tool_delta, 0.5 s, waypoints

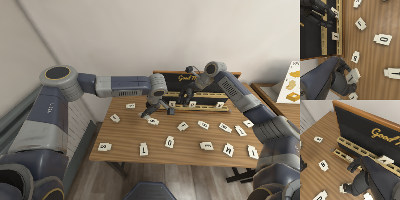R 188 464 420, -34 80 -50, -12 49 87, 42, tips 15 19 125, 24 75 126, 7 75 125, -10 40 66, -21 39 60. L -21 480 344, -58 80 -14, -56 -52 -64, 23, tips 13 -20 125, 15 -72 126, 6 -44 64, -10 -42 57, -22 -41 52. Base. Camera 1418, 0 72 69, 100 0 0

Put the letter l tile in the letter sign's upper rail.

R576492522529513501501t500500500i499500499l500500499 L521492468531451560485t502490498i501510498m500500500r500499500l500500500 B500500500
